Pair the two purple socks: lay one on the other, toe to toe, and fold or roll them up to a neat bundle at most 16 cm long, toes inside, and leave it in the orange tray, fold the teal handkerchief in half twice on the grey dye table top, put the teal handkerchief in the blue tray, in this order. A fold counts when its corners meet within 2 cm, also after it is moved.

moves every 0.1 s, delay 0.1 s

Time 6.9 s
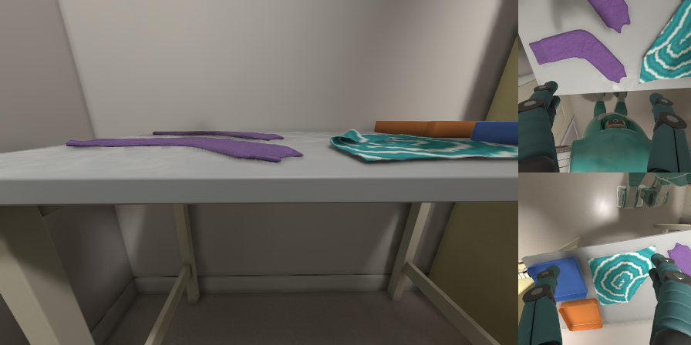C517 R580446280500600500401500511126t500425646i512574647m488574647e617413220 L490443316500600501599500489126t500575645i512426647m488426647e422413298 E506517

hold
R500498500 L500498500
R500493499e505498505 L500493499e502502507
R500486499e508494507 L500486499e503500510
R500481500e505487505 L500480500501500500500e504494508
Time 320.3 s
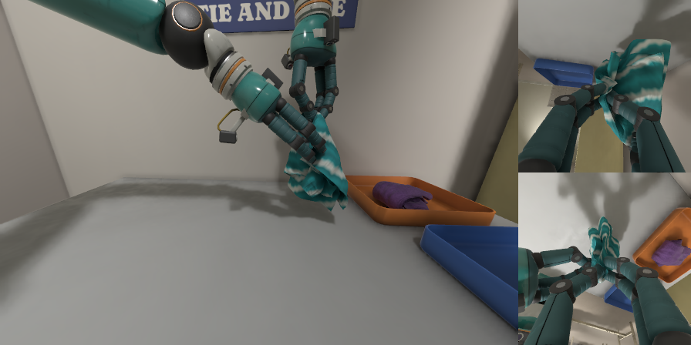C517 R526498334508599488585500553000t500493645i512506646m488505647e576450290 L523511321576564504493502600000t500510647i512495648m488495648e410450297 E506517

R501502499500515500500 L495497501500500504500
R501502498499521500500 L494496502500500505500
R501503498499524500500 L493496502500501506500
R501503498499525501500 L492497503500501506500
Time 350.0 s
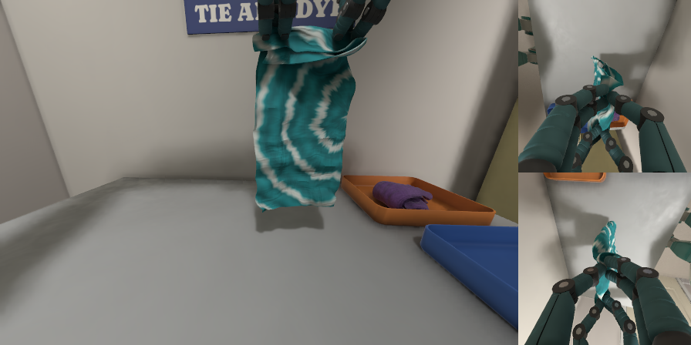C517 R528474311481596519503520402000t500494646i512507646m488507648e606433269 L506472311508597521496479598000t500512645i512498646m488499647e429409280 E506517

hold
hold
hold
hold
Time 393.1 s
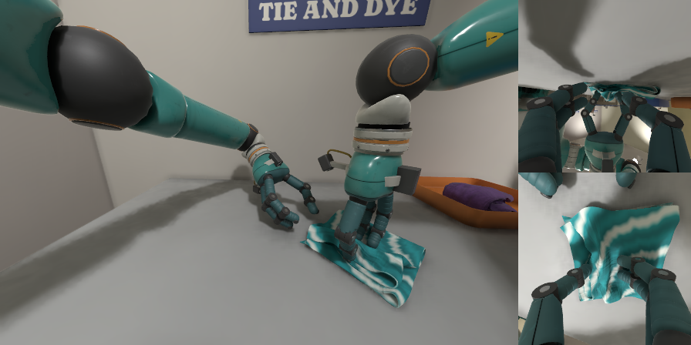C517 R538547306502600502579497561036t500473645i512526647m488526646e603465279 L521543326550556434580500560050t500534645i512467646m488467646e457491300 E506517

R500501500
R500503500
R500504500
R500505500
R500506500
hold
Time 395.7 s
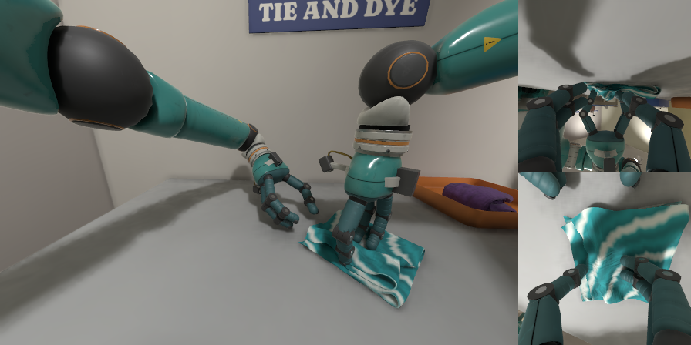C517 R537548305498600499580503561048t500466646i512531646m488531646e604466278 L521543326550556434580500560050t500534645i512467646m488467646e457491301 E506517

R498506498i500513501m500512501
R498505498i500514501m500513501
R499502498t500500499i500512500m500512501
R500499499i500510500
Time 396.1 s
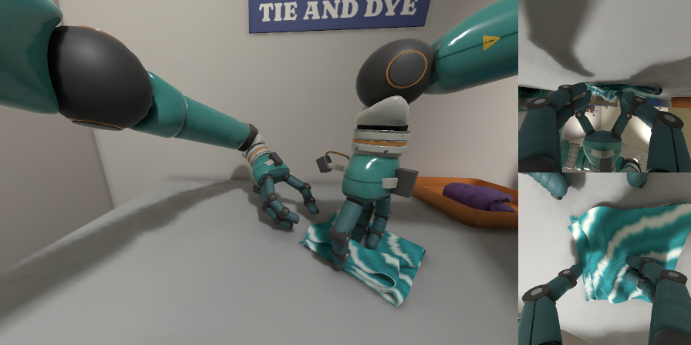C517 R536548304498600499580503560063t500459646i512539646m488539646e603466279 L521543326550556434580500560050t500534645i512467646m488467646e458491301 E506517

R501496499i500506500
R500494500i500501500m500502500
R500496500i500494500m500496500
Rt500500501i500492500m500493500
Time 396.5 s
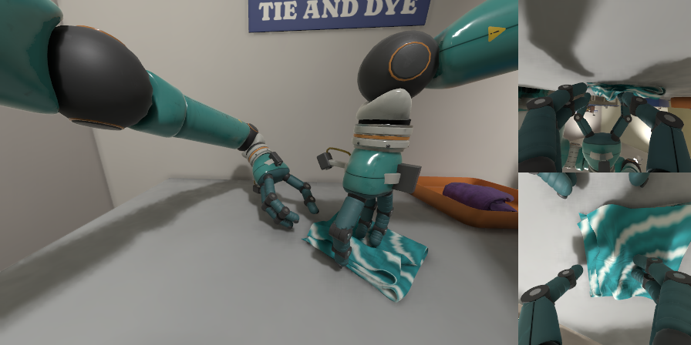C517 R535546304497600498580504560071t500460645i512548646m488547647e604465278 L521543326550556434580500560050t500534645i512467646m488467646e457491301 E506517

Ri500493500m500493500
hold
R500499500
R500496500
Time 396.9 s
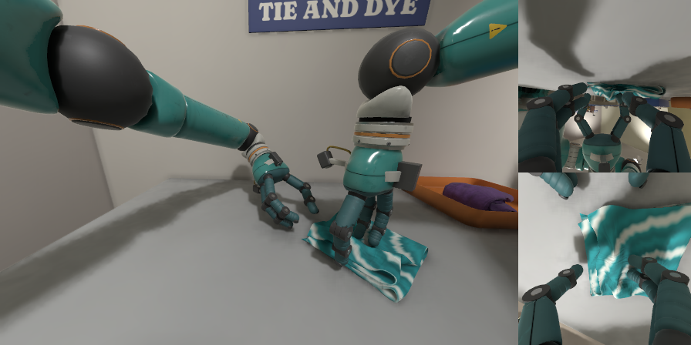C517 R536546304497600498580504560064t500460646i512540646m488540647e604465278 L521543326550556434580500560050t500534645i512467646m488467646e457491301 E506517

R500492500t500504500i500496500m500496500
R499489501t500512500i500488500m500488500
R499487502t500512500i500488500m500488500
R500490504t500512500i500488500m500488500
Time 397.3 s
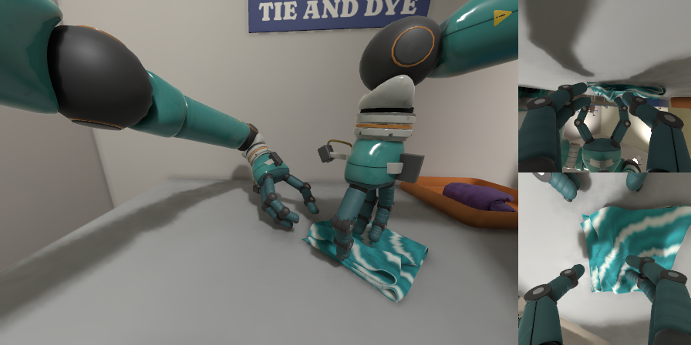C517 R535542304497600498580504560055t500464646i512536647m488536647e604464278 L521543326550556434580500560050t500534645i512467646m488467646e457491301 E506517

R500494505501500499500t500513500i500488500m500487500
R500498506t500506500i500488500m500489500
R499500506501500499500t500506500i500495500m500494500
R499500506t500502500m500499500
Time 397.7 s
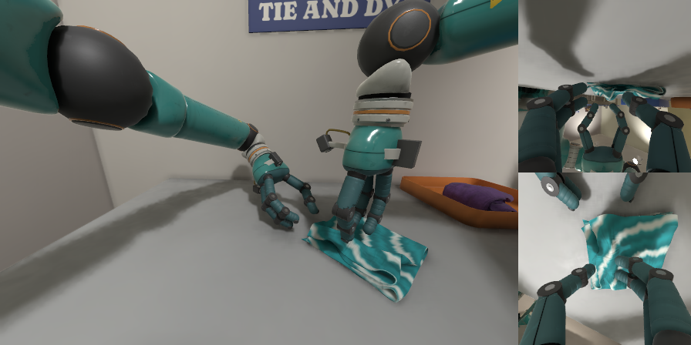C517 R535539306498600499580503560025t500479646i512521647m488521647e603462278 L521543326550556434580500560050t500534645i512467646m488467646e457491301 E506517

R499500506500500499500t500506498i500498499m500496499
R499500506500500499500t500502500i500497500m500498500
R499500506501500499500t500504499i500497499m500496499
R500500506t500499500i500499500m500499500
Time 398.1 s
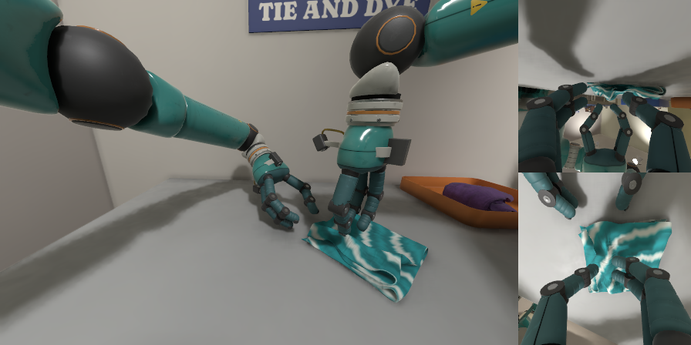C517 R535539309499600499580501560017t500483645i512518646m488517647e602462279 L521543326550556434580500560050t500534645i512467646m488467646e457491301 E506517

R499500505m500501500
R498501504m500501500
R498501504
R498502504
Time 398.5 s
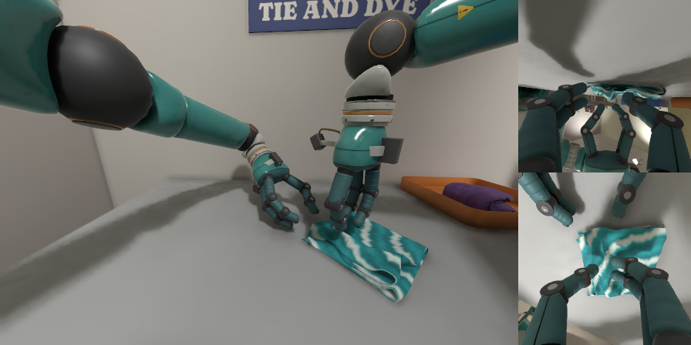C517 R534539311499600500580501560017t500483645i512517646m488516646e601462280 L521543326550556434580500560050t500534645i512467646m488467646e457491301 E506517

R498502503
R498502503
R498504503
R499507502
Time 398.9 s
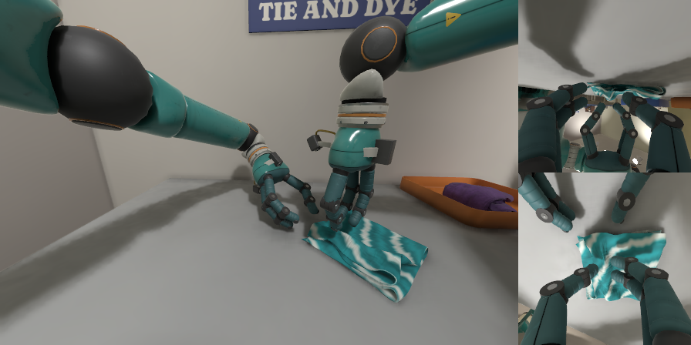C517 R534540312499600500580501560017t500483645i512517646m488516646e599463281 L521543326550556434580500560050t500534645i512467646m488467646e457491301 E506517

R499510501
R499511500
R500511500
R500509500
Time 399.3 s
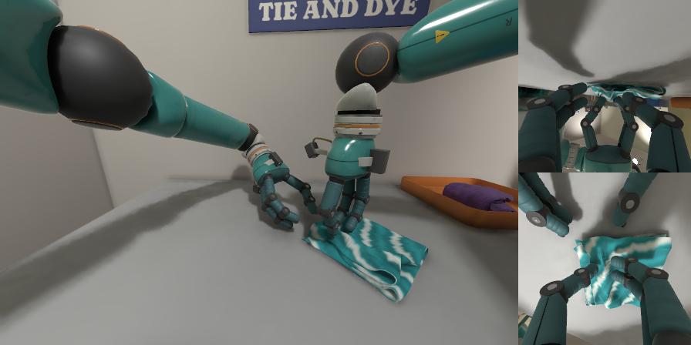C517 R533544313500600500580501560017t500483645i512517646m488516646e598465282 L521543326550556434580500560050t500534645i512467646m488467646e457491301 E506517

R500506500
hold
hold
hold
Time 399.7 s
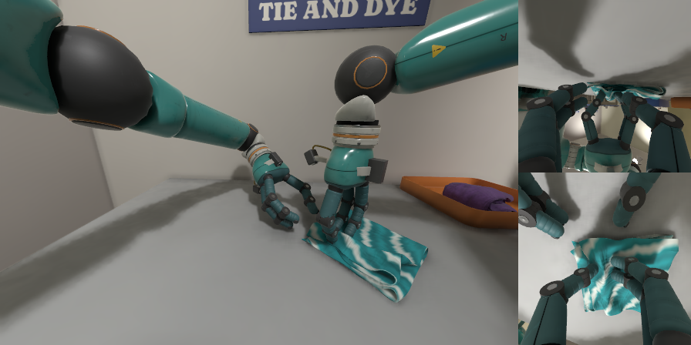C517 R533546313499600500580501560017t500483645i512517646m488516646e598467282 L521543326550556434580500560050t500534645i512467646m488467646e457491301 E506517

Rt500504500i500496500m500496500
hold
R500499500t500504500i500496500m500495500
Rt500504500i500496500m500495500
R500499500t500504500i500496500m500495500
Rt500504500i500496500m500495500
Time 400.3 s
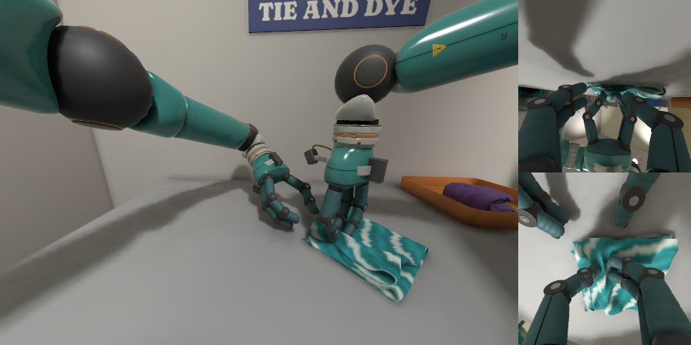C517 R533546313499600500580501560008t500487645i512512646m488511647e598467282 L521543326550556434580500560050t500534645i512467646m488467646e457491300 E506517

Rt500504500i500496500m500495500
Rt500504500i500496500m500495500
Rt500505500i500495500m500494500
Rt500506499i500494499m500493499
Rt500502499i500493499m500493499
Ri500493499m500496498
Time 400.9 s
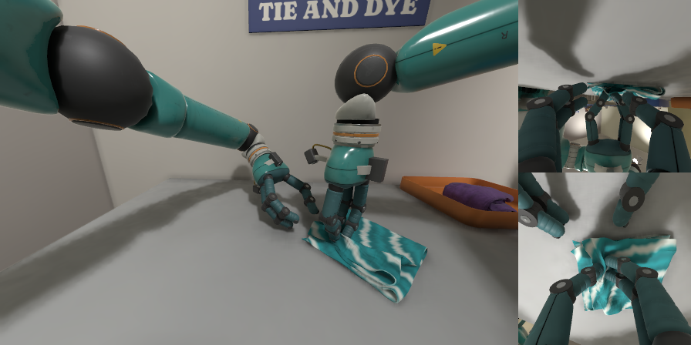C517 R533546313499600500580500560000t500489647i512507648m488506649e598467282 L521543326550556434580500560050t500534645i512467646m488467646e457491300 E506517

Rt500504498i500495499m500495498
Rt500509497i500496498m500493497
R500500500t500513495i500493496m500490496
R500498500t500515494i500491495m500488495e498495501
R500496500
R501493500m500489495
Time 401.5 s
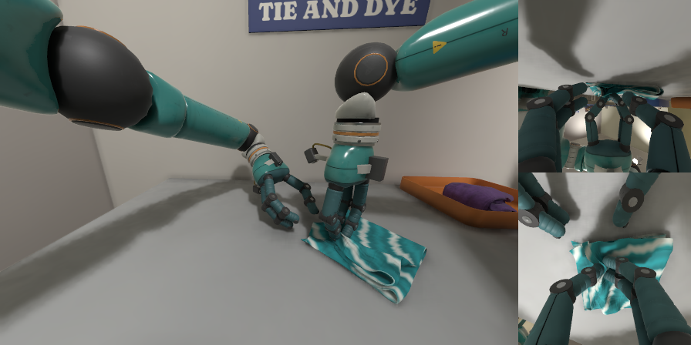C517 R533545313500600500580500560000t500491647i512506647m488505648e598466282 L521543326550556434580500560050t500534645i512467646m488467646e457491301 E506517

R501491500
R501489501
R500490501
R500492500
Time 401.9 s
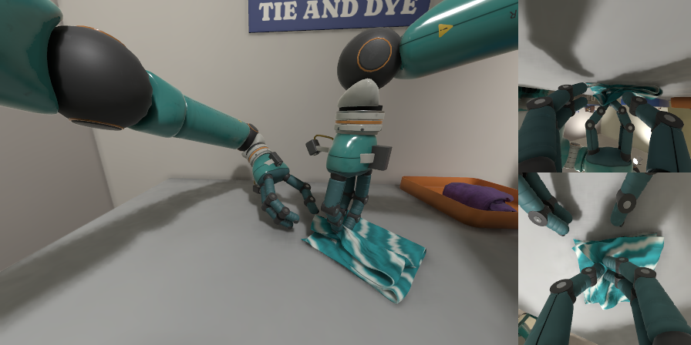C517 R534541313500600500580500560000t500491647i512505647m488505648e599463281 L521543326550556434580500560050t500534645i512467646m488467646e457491301 E506517

R500495500
R500497500
hold
hold
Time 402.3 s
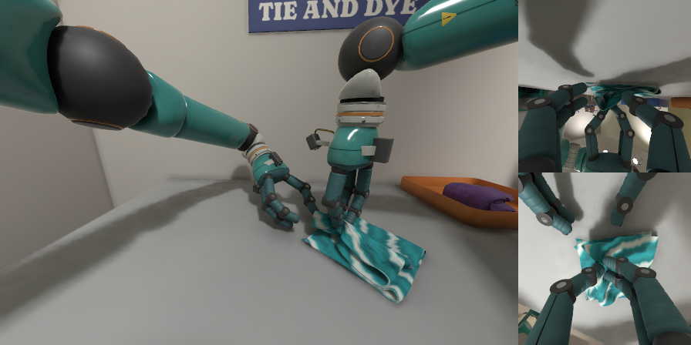C517 R533539313499600500580500560000t500491647i512505647m488505648e599462281 L521543326550556434580500560050t500534645i512467646m488467646e457491301 E506517

hold
R500500501499500501500
R500500501497500504500
R500501500494500507500
R501501501492500510500
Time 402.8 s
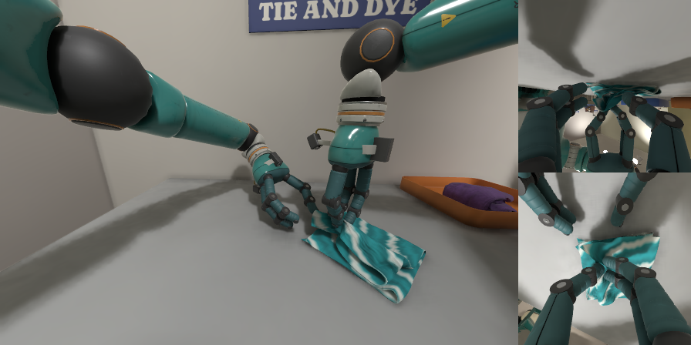C517 R533539313496600497580506560000t500491647i512505647m488505648e600463281 L521543326550556434580500560050t500534645i512467646m488467646e457491301 E506517

R501500501491500512500
R500500501491500512500
R500501501491500513500
R500501501491500513500
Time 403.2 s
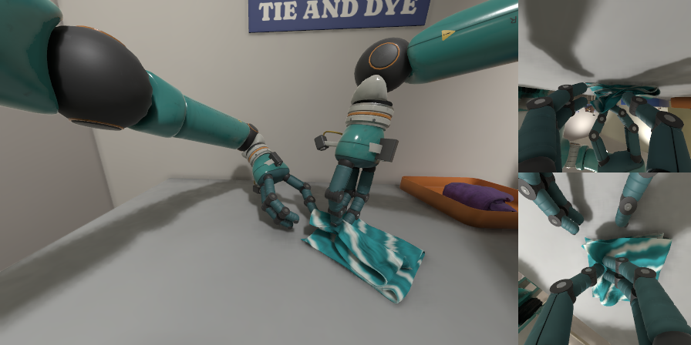C517 R533540313478596483577527558000t500491647i512505647m488505648e603467278 L521543326550556434580500560050t500534645i512467646m488467646e457491301 E506517

R500501500490500512500
R500501500490500512500
R500502500491500512500
R500501501492500511500
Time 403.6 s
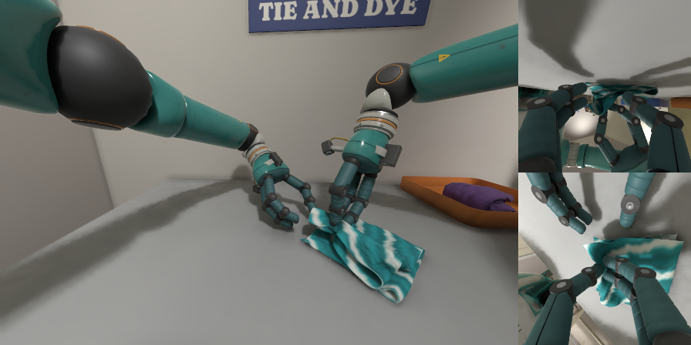C517 R533540313461587470569549552000t500491647i512505647m488505648e605473277 L521543326550556434580500560050t500534645i512467646m488467646e457491301 E506517

R500501501494500508500
R500501500496500506500
hold
hold
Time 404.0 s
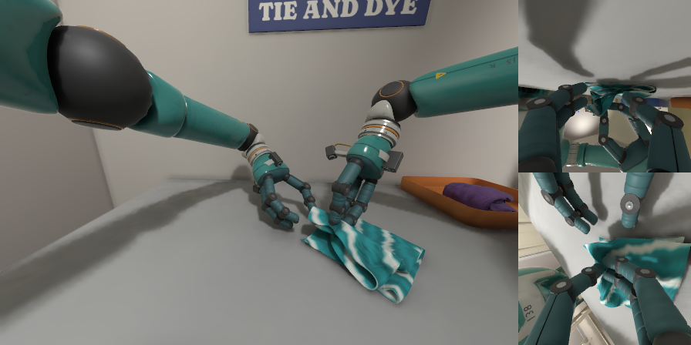C517 R532540313451579463563561548000t500491647i512505647m488505648e605478276 L521543326550556434580500560050t500534645i512467646m488467646e457491301 E506517

hold
hold
R498501499499500500500
R497502498498500501500
R496505497498500502500
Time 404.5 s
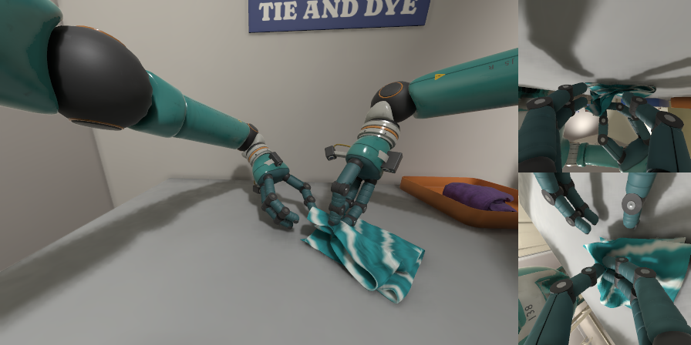C517 R532540313451579462563562547000t500491647i512505647m488505648e605479276 L521543326550556434580500560050t500534645i512467646m488467646e457491301 E506517

R495506496498500502500
R495507496498500502500
R497508498498500503500
R500508499
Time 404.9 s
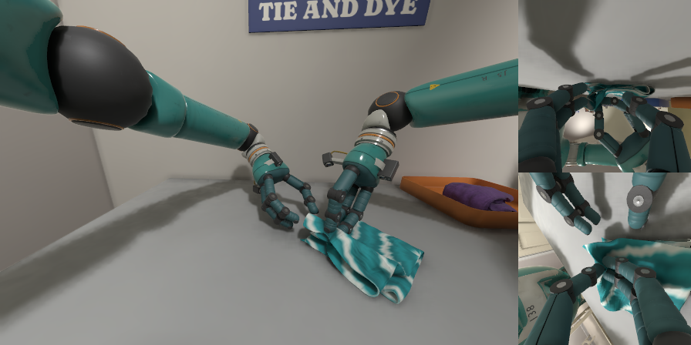C517 R530543311449576460561565546000t500491647i512505647m488505648e604481277 L521543326550556434580500560050t500534645i512467646m488467646e457491301 E506517

R502506501499500501500
R503503503
R503502503
R503501502
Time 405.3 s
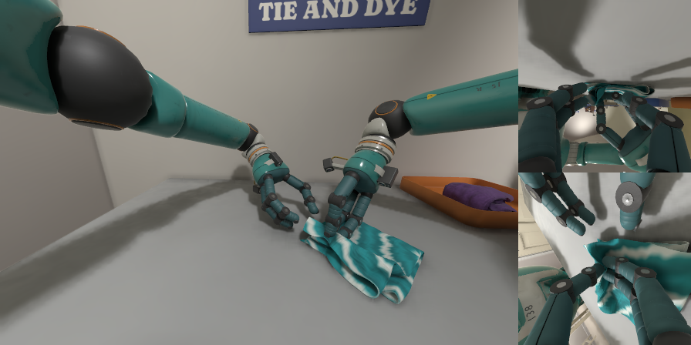C517 R530545312447574459559567545000t500491647i512505647m488505648e604483276 L521543326550556434580500560050t500534645i512467646m488467646e457491301 E506517

R503501502
hold
R500500500
hold
hold
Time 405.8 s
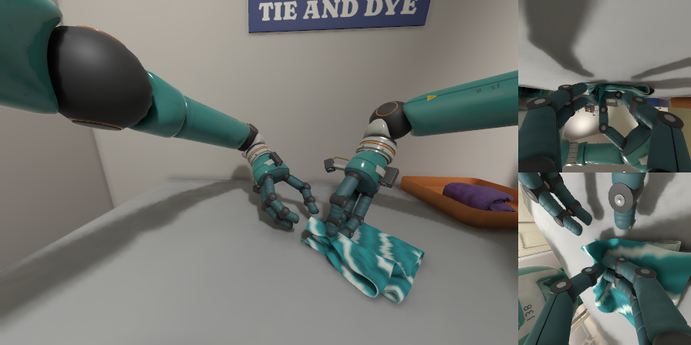C517 R531545312447574459560567545000t500491647i512505647m488505648e604484276 L521543326550556434580500560050t500534645i512467646m488467646e457491301 E506517

R501500501
R502500502
R503500502
R505500503
R506500504
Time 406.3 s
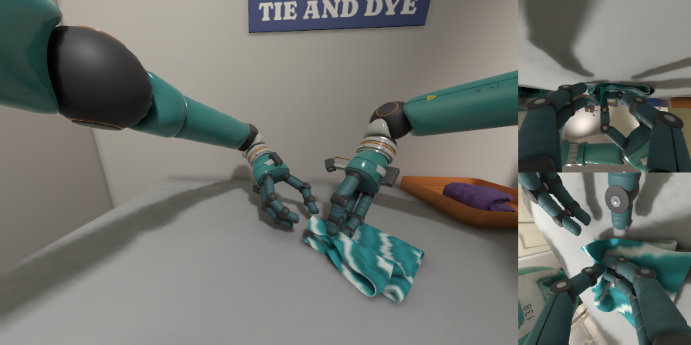C517 R532545313447575459560567545000t500491647i512505647m488505648e604484277 L521543326550556434580500560050t500534645i512467646m488467646e457491301 E506517

R506500504500500501500
R505500504
R505500504
R504500503
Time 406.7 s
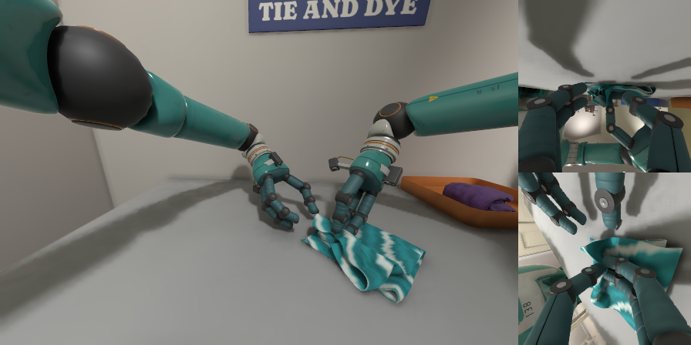C517 R535545315447574459559567545000t500491647i512505647m488505648e604484276 L521543326550556434580500560050t500534645i512467646m488467646e457491301 E506517

hold
R501500501
hold
hold
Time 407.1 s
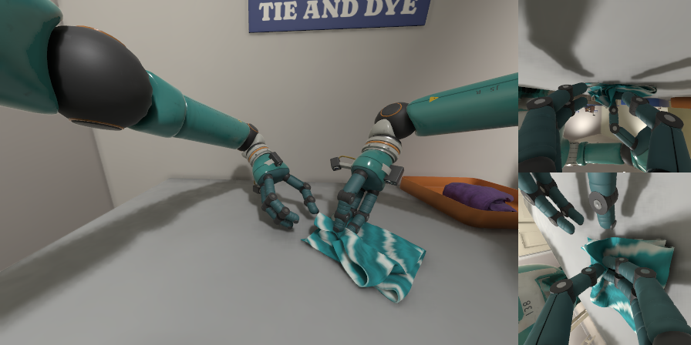C517 R536545315447574459559567545000t500491647i512505647m488505648e604484277 L521543326550556434580500560050t500534645i512467646m488467646e457491301 E506517

hold
R501500500501500499500
R502500501503500497500
R503501501505500494500
R504501501506501492500e504486499
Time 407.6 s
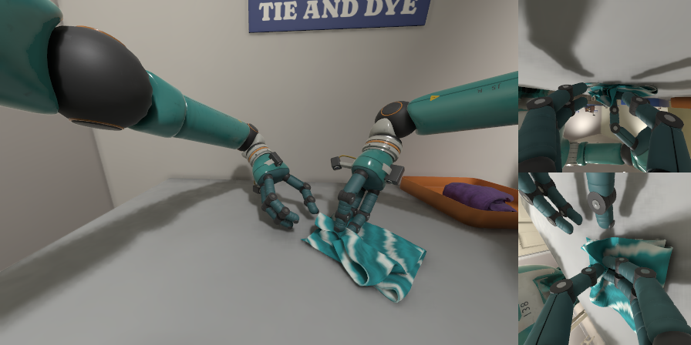C517 R536545316448576461560565546000t500491647i512505647m488505648e604483276 L521543326550556434580500560050t500534645i512467646m488467646e457491301 E506517

R504501501508501490500
R503501500509500489500
R501502499507500491500
R501500500505500493500
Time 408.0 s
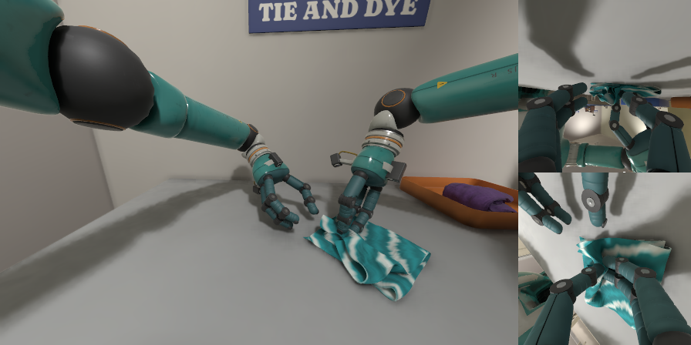C517 R538547316460586470569550552000t500491647i512505647m488505648e606477276 L521544326550556434580500560050t500534645i512467646m488467646e458491300 E506517

hold
hold
R500501500
hold
hold
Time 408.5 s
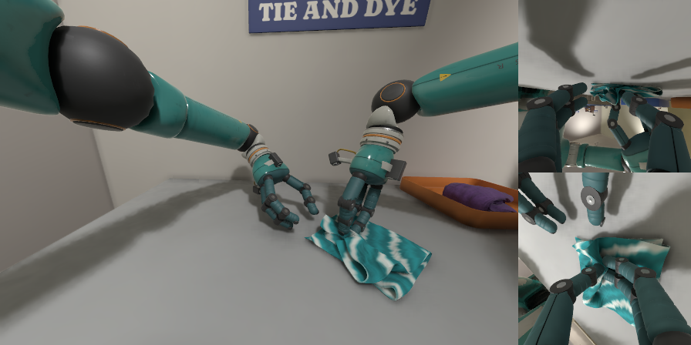C517 R538547316465590474572543554000t500491646i512505647m488505648e606475276 L521544326550556434580500560050t500534645i512467646m488467646e458491300 E506517

hold
R501500501498500502500
R502499501496500504500
R502498502494500507500
R502497503492500511500
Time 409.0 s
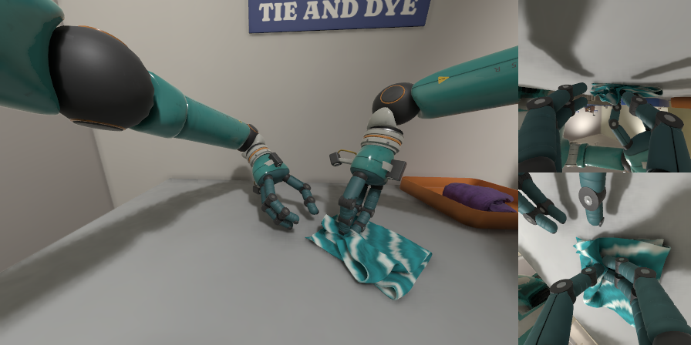C517 R539546316462588471570547553000t500491647i512505647m488505648e606476276 L521544326550556434580500560050t500534645i512467646m488467646e458491300 E506517

R502497501490498513500
R500497500490496512500
R497498498492495510500
R493498496493493508500
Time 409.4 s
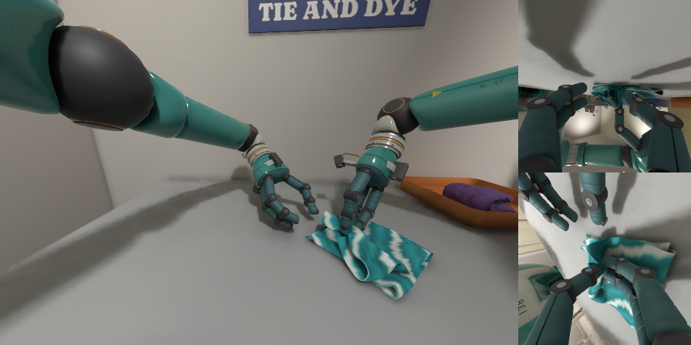C517 R539545317449576459559565547000t500491647i512505647m488505648e603482277 L521544326550556434580500560050t500534645i512467646m488467646e458491300 E506517

R491498495496492504500
R489499495498493502500
R489500494499493500500
R490501494500493500500
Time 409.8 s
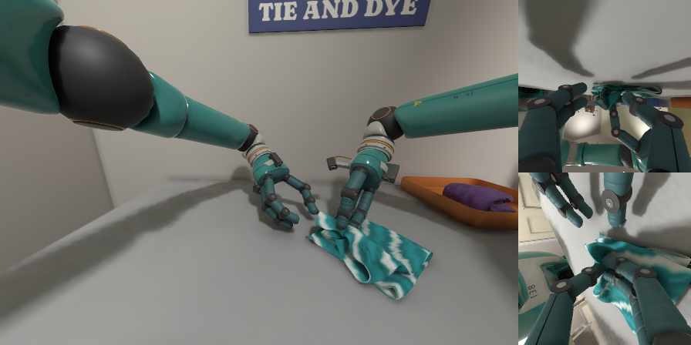C517 R535544315448568449549573548000t500491647i512505647m488505648e598485280 L521544326550556434580500560050t500534645i512467646m488467646e458491300 E506517

R493500496500495500500
R495500497500497500500
hold
hold
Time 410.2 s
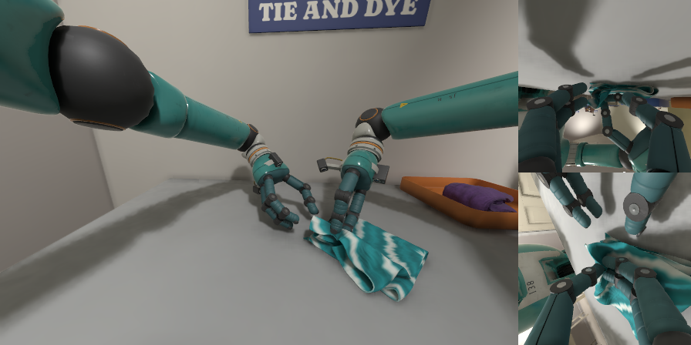C517 R532544313452568444545573551000t500491646i512505647m488505648e595486281 L521544326550556434580500560050t500534645i512467646m488467646e458491300 E506517

hold
hold
R499501501500501500500
R498502501500502500500
R499503502500502500500
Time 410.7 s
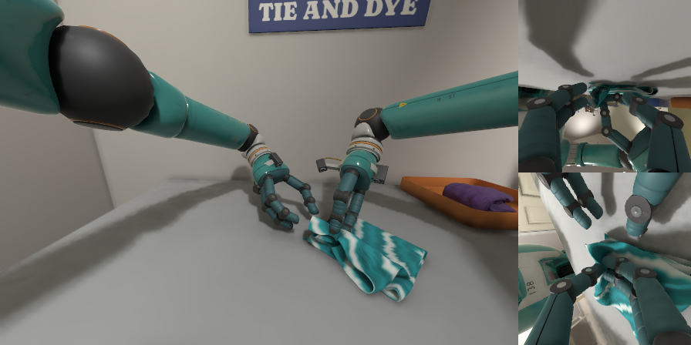C517 R532544313452568445545573551000t500491646i512505647m488505648e595486281 L521544326550556434580500560050t500534645i512467646m488467646e458491300 E506517

R500503503500503500500
R502503504501503500500
R505502504501503500500
R506501504
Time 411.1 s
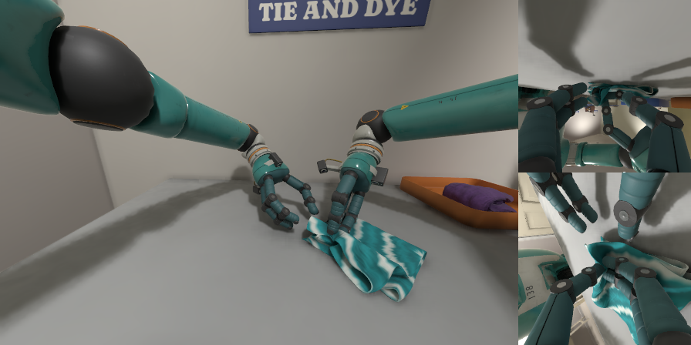C517 R532545314450569447547573550000t500491646i512505647m488505648e595486281 L521544326550556434580500560050t500534645i512467646m488467646e458491300 E506517

R506500504500501499500
R504500503501501499500
R503500502
hold
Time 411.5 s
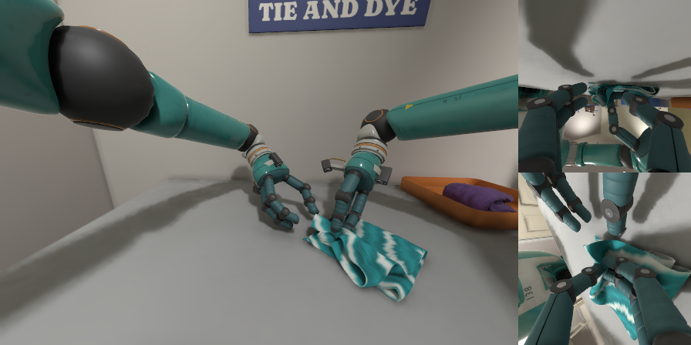C517 R534545316449570449549572550000t500491646i512505647m488505648e596486281 L521544326550556434580500560050t500534645i512467646m488467646e458491300 E506517

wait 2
R500500500t500510495i500494497m500492496
R501499500t500502497i500502499m500500498
R502498501t500493499i500510500m500510499
R502497501t500490499i500512500m500513499
R502498501t500490500i500511501m500513500
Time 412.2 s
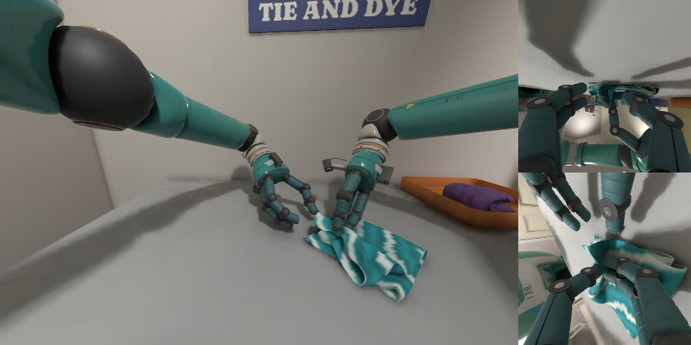C517 R535545316449570449549572550000t500490645i512508646m488507647e597486281 L521544326550556434580500560050t500534645i512467646m488467646e458491300 E506517

R502498501t500495500m500507500
R502497502i500502500
R502496503i500501500
R503496502501501499500
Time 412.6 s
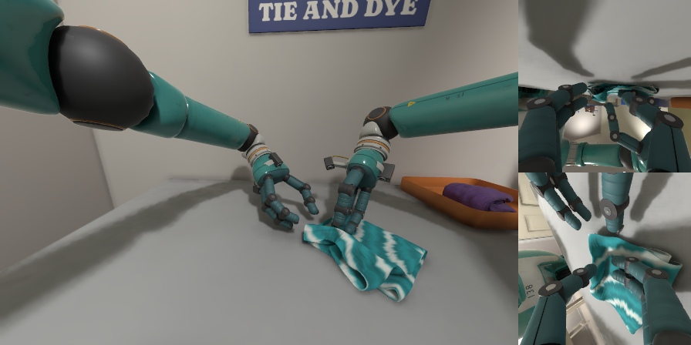C517 R536544316449570449549572550020t500481645i512518647m488518646e597485281 L521544326550556434580500560050t500534645i512467646m488467646e458491300 E506517

R503494502503501497500t500495500i500505500m500504500
R504491503506502493500t500490500i500510500m500510500
R505488504509503491500m500509500
R504488503511503489500
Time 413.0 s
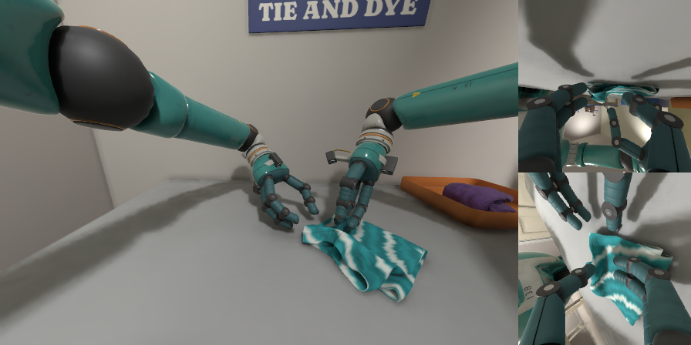C517 R537541318452575453553567552029t500476645i512522647m488522646e599482280 L521544326550556434580500560050t500534645i512467646m488467646e458491300 E506517

R502489500512503487500e511474496
R499491497512504485500
R497493496513504484500
R495493496513503484500
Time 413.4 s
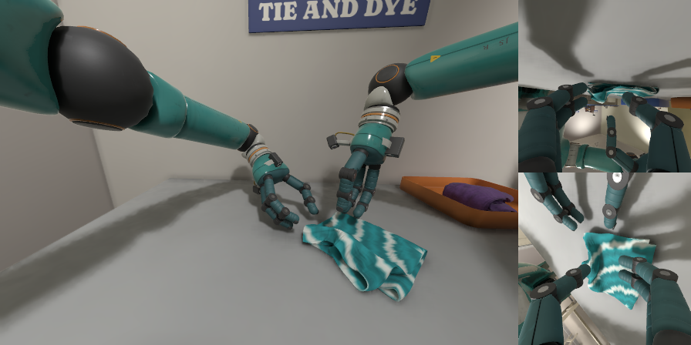C517 R539537318467589470567545559040t500471645i512528647m488528646e604471278 L521544326550556434580500560050t500534645i512467646m488467646e458491300 E506517

R495494495513503485500
R496494495513503485500
R496495496512503486500
R497496497509503489500
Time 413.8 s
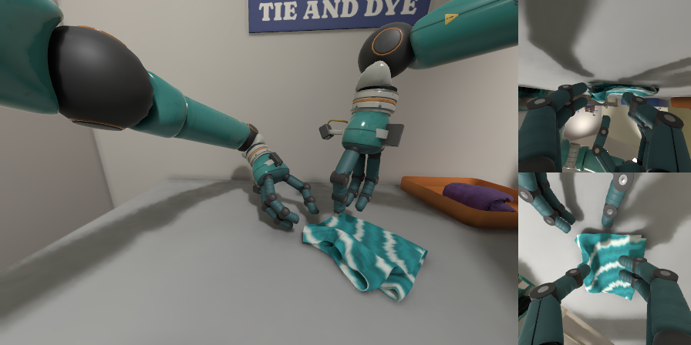C517 R537535317488599490577515562040t500471645i512528647m488528646e603462278 L521544326550556434580500560050t500534645i512467646m488467646e458491300 E506517

R498498498505502493500
R500499499502501497500
hold
hold
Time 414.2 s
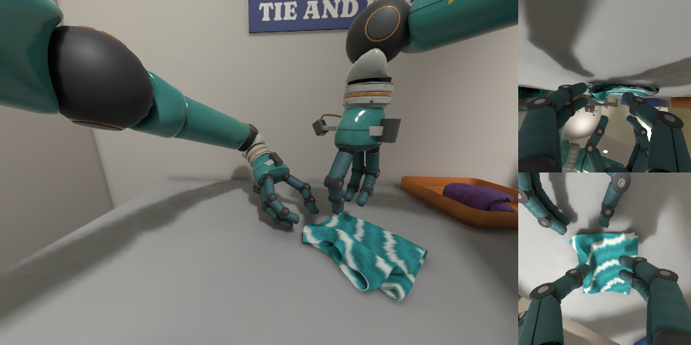C517 R537533316500600500580501560040t500471645i512528647m488528646e601459280 L521544326550556434580500560050t500534645i512467646m488467646e458491300 E506517

hold
R500500499500506500500t500508500i500495500m500492500
R500500498500514500500t500510500m500490500
R499501497500525500500t500505500i500495500m500495500
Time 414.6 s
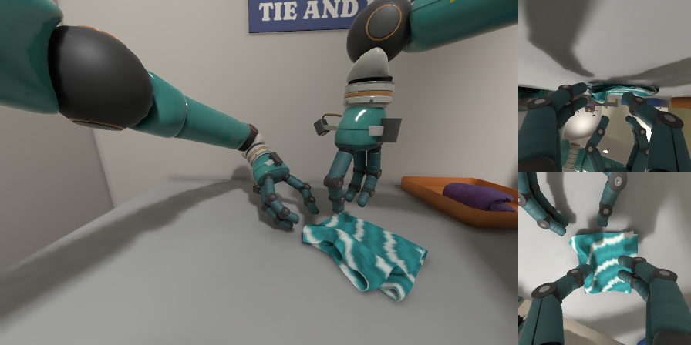C517 R537533316500600500584500555033t500475645i512526647m488524647e601459279 L521544326550556434580500560050t500534645i512467646m488467646e458491300 E506517

R499501495500535500500t500504500i500495500m500496500e499496500
R500501494499540500500i500495500e500495499
R500500494499542500500i500498499
R500501494500544500500t500506499i500496499m500495499
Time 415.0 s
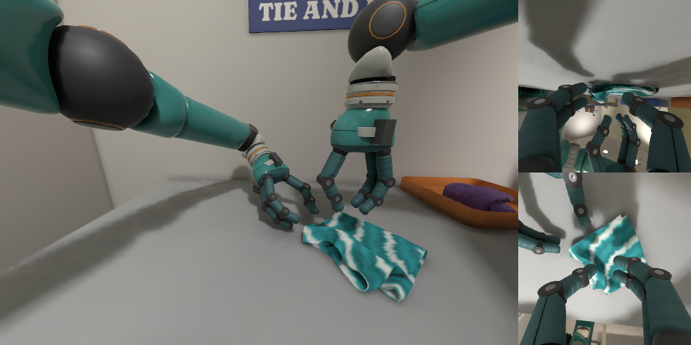C517 R537534314500600500600500505022t500480645i512520647m488519647e601458279 L521543326550556434580500560050t500534645i512467646m488467646e458491300 E506517

R500502494500544500500t500501500i500499500m500499500
R499501494500544501500t500499500
R499500494500544501500i500500501e501496499
R499501495499544500500e499496500
